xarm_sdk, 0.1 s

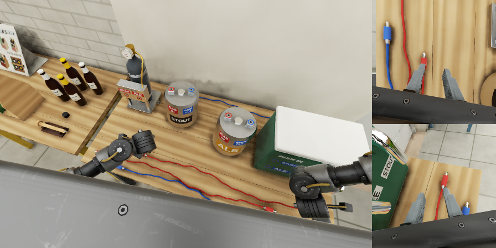R 272 -485 854, 16 -60 -79, -95 -31 4, 36. L 396 273 859, 26 34 -90, 93 -33 15, 36. Base. Camera 117 12 1600, 50 9 -86, 18 -98 0
right.set_servo_cartesian([272.2, -485.0, 853.8, 177.3, -38.0, -70.6])
right.set_gripper_position(279)
left.set_servo_cartesian([395.6, 272.9, 859.2, 170.5, -23.6, 74.5])
left.set_gripper_position(278)
base.move(0.0, 0.0, 0.0)

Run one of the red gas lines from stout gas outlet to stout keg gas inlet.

right.set_servo_cartesian([266.4, -497.6, 842.3, 181.9, -39.8, -82.3])
left.set_servo_cartesian([391.1, 269.8, 847.8, 174.0, -24.2, 78.5])
